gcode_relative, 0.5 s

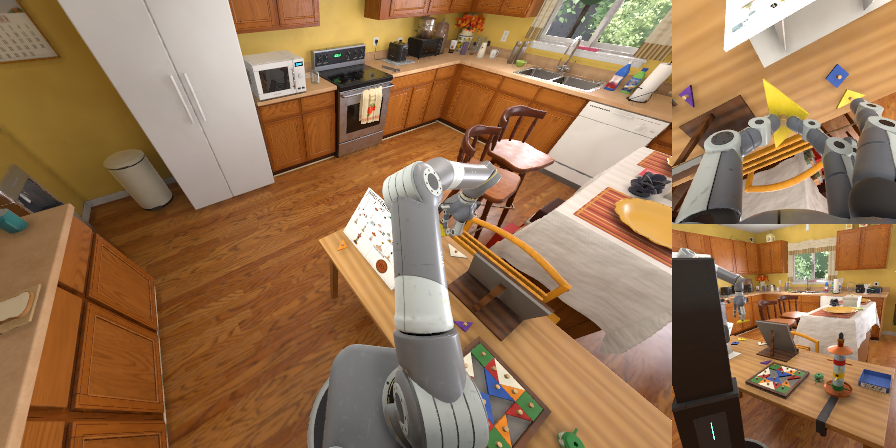R 680 -237 283, 8 1 -100, 98 16 8, 7, tips 0 -17 175, 30 95 176, 0 14 178, -30 99 175. Base. Camera 18 165 1001, 66 7 -75, 11 -99 0

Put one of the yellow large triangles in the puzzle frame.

G91 G1 X-133.2 Y-34.3 Z68.9 A-0.4 B-0.2 C4.4 S0.0
